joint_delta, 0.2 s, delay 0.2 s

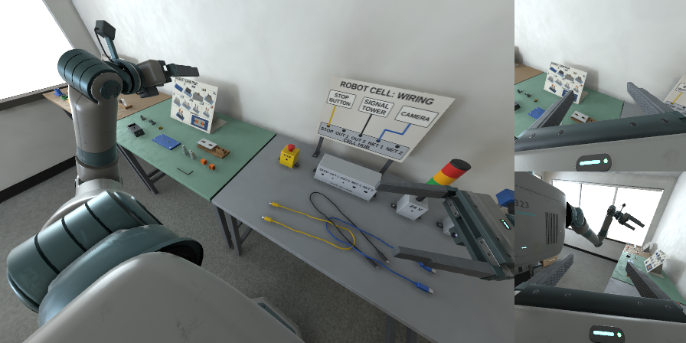R joints 35 35 -22 121 -50 74 -48, 405 -60 385, -38 92 -7, 92 38 5, 128. L joints 3 59 55 142 50 -97 -134, 448 609 492, 88 38 -29, 45 -85 26, 128. Torso joints 754. Base. Head 36 46. Camera 119 50 680, 56 41 -72, 59 -81 0

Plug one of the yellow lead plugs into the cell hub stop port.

R498501502499502502498500 L502504496502499499505500 B492587522
